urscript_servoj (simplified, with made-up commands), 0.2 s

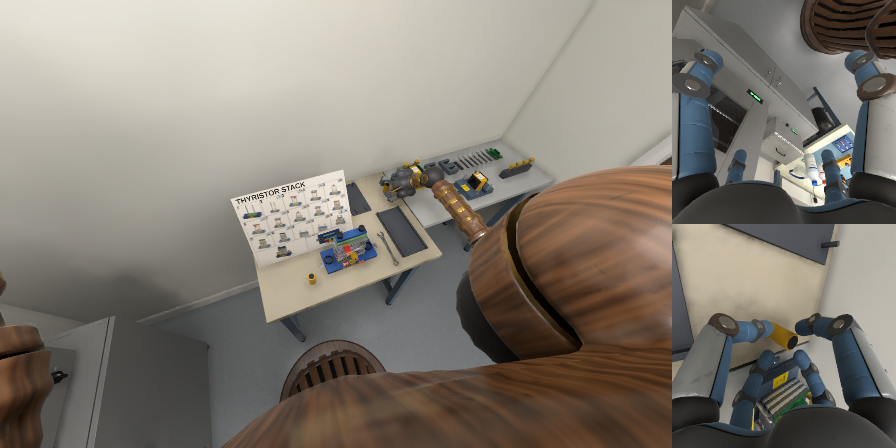R joints 89 45 -87 90 54 -51 31, 729 -565 53, 66 11 -75, 64 -61 47, 48, tips 0 -34 179, 35 0 179, 0 34 179, -34 0 179. L joints 7 110 60 143 -126 -91 -66, 129 525 514, 0 0 -100, 0 -100 0, 195, tips 0 110 179, 110 0 179, 0 -110 179, -110 0 179. Torso joints 477. Base. Head -22 55. Camera 103 -29 851, 53 -22 -82, -38 -93 0
right: servoj([1.5535, 0.7778, -1.5104, 1.5689, 0.9433, -0.8950, 0.5372])
right: rq_move(192)
right: set_thumb([0.000, -0.034, 0.179])
right: set_index([0.035, 0.000, 0.179])
right: set_middle([0.000, 0.034, 0.179])
right: set_ring([-0.034, 0.000, 0.179])
left: servoj([0.1186, 1.9224, 1.0421, 2.4970, -2.1969, -1.5814, -1.1445])
left: rq_move(0)
left: set_thumb([0.000, 0.110, 0.179])
left: set_index([0.110, 0.000, 0.179])
left: set_middle([0.000, -0.110, 0.179])
left: set_ring([-0.110, 0.000, 0.179])
set_torso([0.477])
set_base([0.000, 0.000, 0.0000])
set_head([-0.3848, 0.9582])

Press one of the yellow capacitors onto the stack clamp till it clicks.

right: servoj([1.5262, 0.7697, -1.5041, 1.5349, 0.9334, -0.8720, 0.5334])
right: rq_move(191)
right: set_middle([0.000, 0.035, 0.179])
left: servoj([0.1213, 1.9246, 1.0415, 2.4970, -2.1982, -1.5802, -1.1470])
set_base([0.000, 0.000, 0.0001])
set_head([-0.3832, 0.9588])
